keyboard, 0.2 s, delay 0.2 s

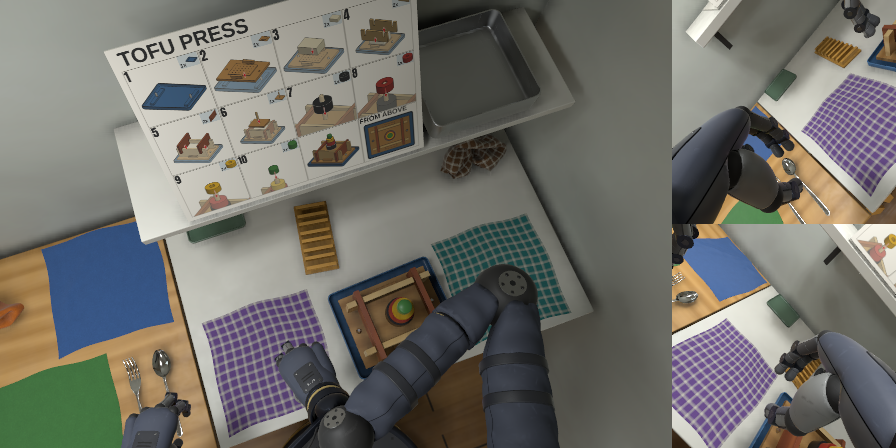R -54 915 13, 0 100 0, -58 0 82, 35, tips 15 22 125, 23 72 126, 6 72 126, -10 40 66, -22 39 59. L -254 917 -70, 0 100 0, 0 0 -100, 32, tips 15 -23 124, 24 -70 126, 7 -71 126, -10 -40 66, -22 -39 59. Base. Camera 1180, 1 96 30, 100 -1 0

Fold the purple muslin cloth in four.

R> x1 B 0 0 -1.1
